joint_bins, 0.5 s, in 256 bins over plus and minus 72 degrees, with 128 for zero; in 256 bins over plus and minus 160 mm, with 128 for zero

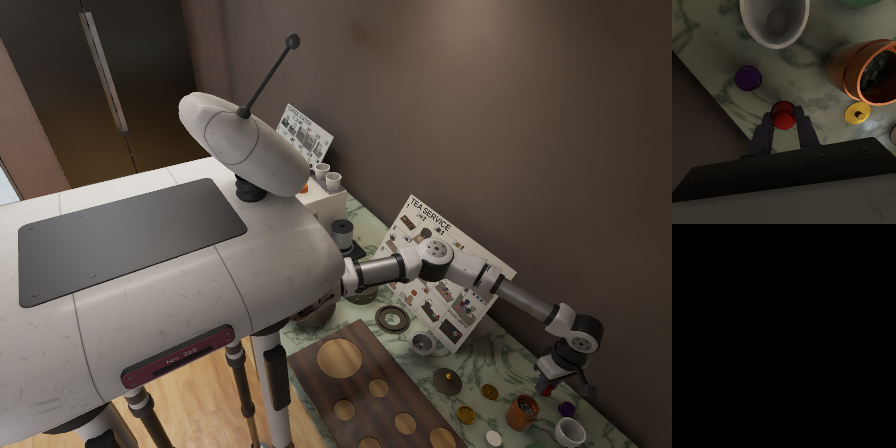R joints 10 94 99 61 82 84 35, 742 -425 54, 0 -1 -100, -96 27 -1, 29. Torso joints 669. Base. Camera -20 -530 964, 45 64 -62, 84 -55 4

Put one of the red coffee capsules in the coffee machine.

129 140 121 147 121 136 108 54 128 128 128 128
